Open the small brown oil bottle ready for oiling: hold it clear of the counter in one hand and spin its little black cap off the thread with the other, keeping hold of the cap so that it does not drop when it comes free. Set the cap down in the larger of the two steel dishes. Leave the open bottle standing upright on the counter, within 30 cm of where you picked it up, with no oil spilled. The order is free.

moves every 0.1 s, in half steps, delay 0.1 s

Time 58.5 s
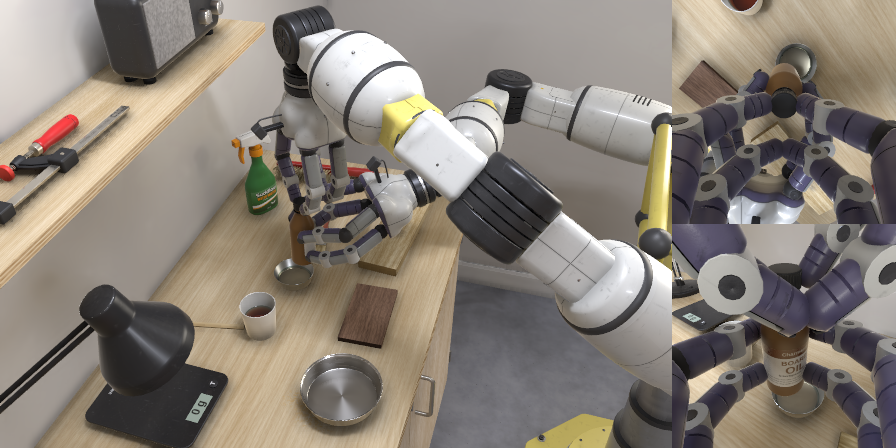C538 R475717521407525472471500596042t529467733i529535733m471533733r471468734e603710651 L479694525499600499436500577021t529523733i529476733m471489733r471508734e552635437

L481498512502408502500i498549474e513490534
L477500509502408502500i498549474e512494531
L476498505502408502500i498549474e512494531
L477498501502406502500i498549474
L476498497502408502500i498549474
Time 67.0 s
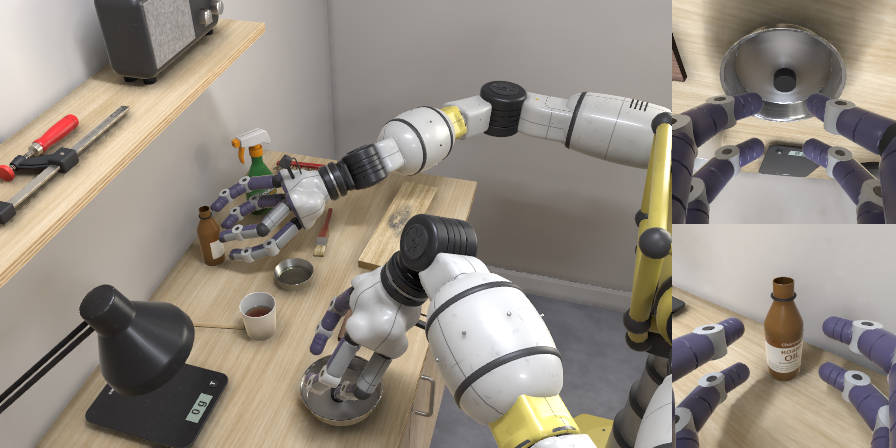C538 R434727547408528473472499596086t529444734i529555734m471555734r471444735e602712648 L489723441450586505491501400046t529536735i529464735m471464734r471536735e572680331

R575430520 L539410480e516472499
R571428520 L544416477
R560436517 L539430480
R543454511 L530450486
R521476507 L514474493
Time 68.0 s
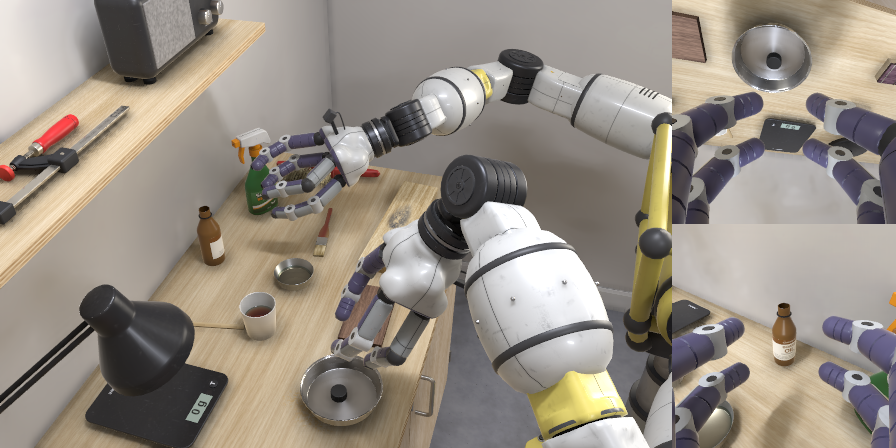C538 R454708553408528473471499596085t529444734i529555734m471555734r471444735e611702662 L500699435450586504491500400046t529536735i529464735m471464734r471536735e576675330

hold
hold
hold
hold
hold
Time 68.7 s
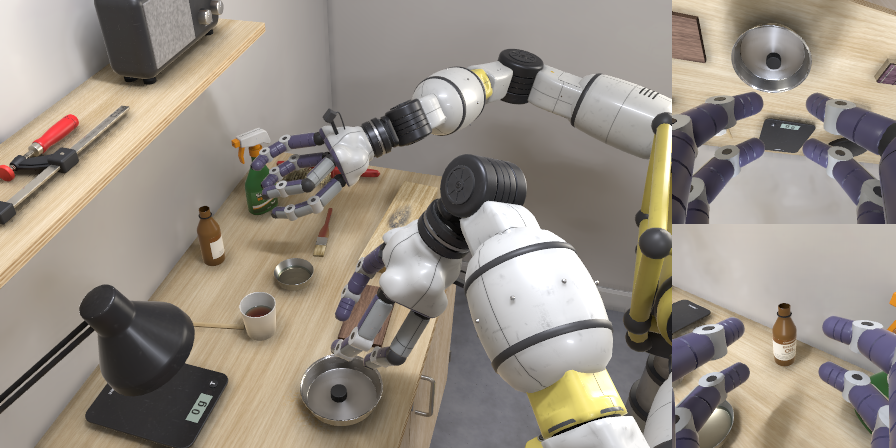C538 R454708553408528473471499596085t529444734i529555734m471555734r471444735e611701662 L500699435450586504491500400046t529536735i529464735m471464734r471536735e576675330

done
